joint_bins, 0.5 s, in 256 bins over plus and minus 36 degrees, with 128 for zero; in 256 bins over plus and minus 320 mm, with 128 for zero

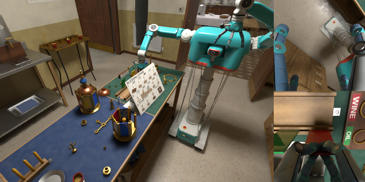R joints 37 94 -66 96 -86 58 54, 350 -573 924, 0 0 -100, -72 69 0, 4, tips 0 -8 122, 8 0 123, 0 9 122, -9 0 123. L joints 114 35 -59 75 -67 115 -17, 414 67 1359, 0 0 -100, 0 -100 0, 126, tips 0 73 123, 73 0 123, 0 -73 123, -73 0 123. Torso joints 544. Base. Camera 1430 53 1645, -68 -43 -60, -53 85 -1

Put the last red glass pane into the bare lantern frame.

139 151 140 142 144 150 125 0 128 128 128 128 128 128 128 128 128 128 128 128 128 128 128 128 128 128 128 255 128 128 128 128 128 128 128 128 128 128 128 128 128 128 128 128
